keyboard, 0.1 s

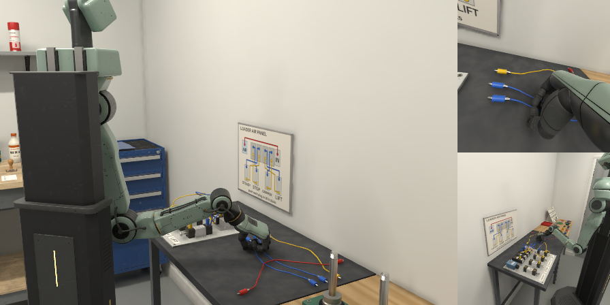R 95 662 1517, 0 97 26, 100 0 1, 0, tips 22 44 128, 25 64 131, 8 52 90, -13 48 80. Base. Camera 651, 0 19 98, 100 0 0

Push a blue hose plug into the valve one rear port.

> thumb 0 1 0 index 0 -1 0
